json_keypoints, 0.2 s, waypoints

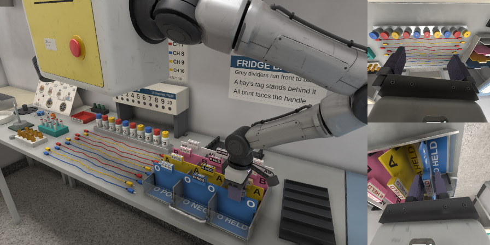R 201 -298 110, 0 0 -100, -100 -9 0, 27. L 393 369 310, 6 -6 -100, -6 -100 5, 94. Base. Camera -354 -528 609, 72 56 -41, 61 -79 -1
{"right": {"points": [201.1, -297.6, 230.3, 224.3, -295.6, 110.3, 177.3, -299.9, 110.4]}, "left": {"points": [386.3, 375.8, 429.9, 389.6, 312.0, 313.3, 396.6, 425.7, 307.2]}, "base": [0.0, 0.0, 0.000]}

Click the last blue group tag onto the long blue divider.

{"right": {"points": [201.2, -298.0, 249.2, 224.4, -295.9, 129.2, 177.4, -300.2, 129.3]}, "left": {"points": [386.3, 375.7, 429.6, 389.6, 312.0, 313.1, 396.6, 425.6, 306.9]}, "base": [0.0, 0.1, 0.000]}
